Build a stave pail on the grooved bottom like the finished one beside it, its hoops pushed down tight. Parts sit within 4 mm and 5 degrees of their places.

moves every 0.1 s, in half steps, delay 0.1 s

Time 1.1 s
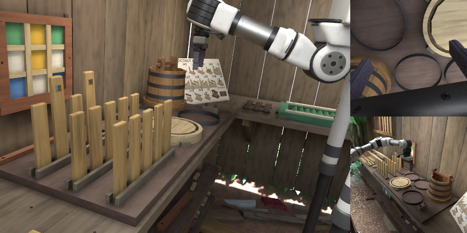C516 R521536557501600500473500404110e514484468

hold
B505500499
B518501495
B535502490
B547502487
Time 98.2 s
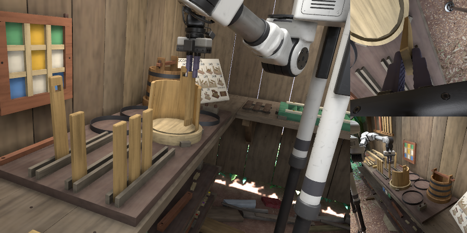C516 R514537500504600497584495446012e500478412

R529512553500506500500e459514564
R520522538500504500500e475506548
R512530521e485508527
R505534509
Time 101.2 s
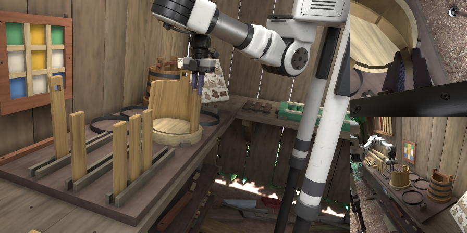C516 R519554509504600497582495443012e491485426

hold
hold
R500502500
hold
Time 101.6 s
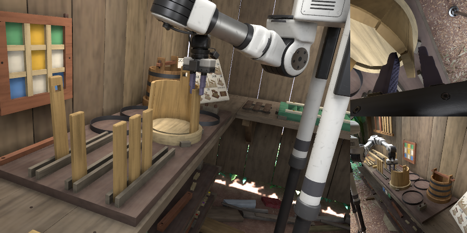C516 R519554510504600497582495443033e491485426

hold
hold
hold
R500488500
R498464498
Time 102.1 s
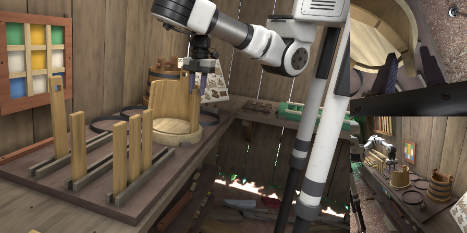C516 R519554510504600497582495443033e491485426

R493450491502488500500
R484452480502466500500
R470466463500446502500
R453482445500436502500
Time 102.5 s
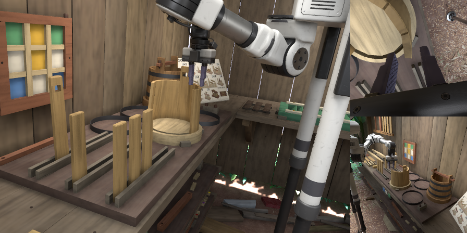C516 R516544505504600498593496462033e496480418

R443494430500432502500
R437496423502430502500
R435498423500428502500
R435498423500428502500e555512431
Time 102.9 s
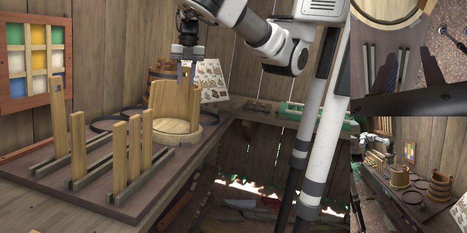C516 R505543492503600501600497506033e505479404

R435498423498430504500e546526438
R435498423498430504500e548518446
R437498423498430502500e551500457
R437498423498430502500e550490463
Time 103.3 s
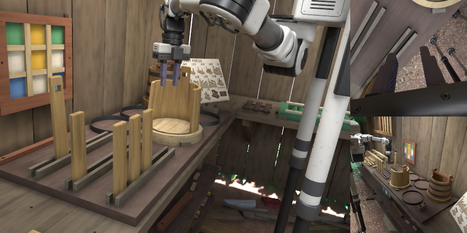C516 R489543474501600501580498560033e519482389

R437498423498430504500
R436498421498430504500
R436498421498430502500
R435496423498428502500e521494488
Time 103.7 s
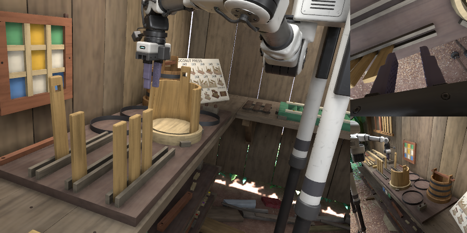C516 R476542458500600500540500592033e528479384

R437496423496428502500e509518487
R437498423496430502500e503522488
R437500423498430500500
R437498423498430500500
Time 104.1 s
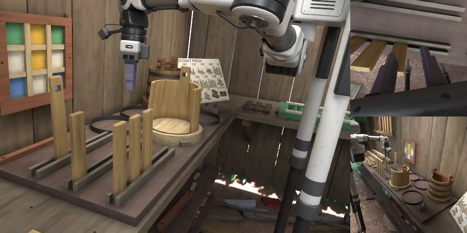C516 R463542441501600498489502599033e529482382

R437496423496430500500
R437496423496430502500
R437498423498430502500
R439498426498430500500
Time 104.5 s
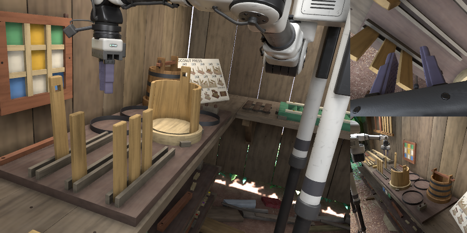C516 R450541425503600497441504581033e527480384

R446504434498432500500
R457518447498438500500
R471528465498448500500
R486534482498462500500
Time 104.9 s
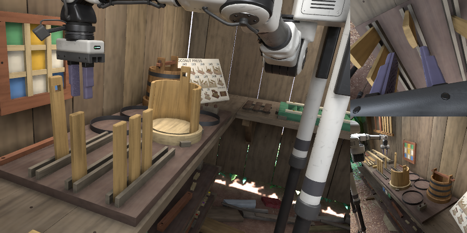C516 R440545413505600498412505546033e523482386

R494528495498478500500
R498514500500490500500
R500502500
hold
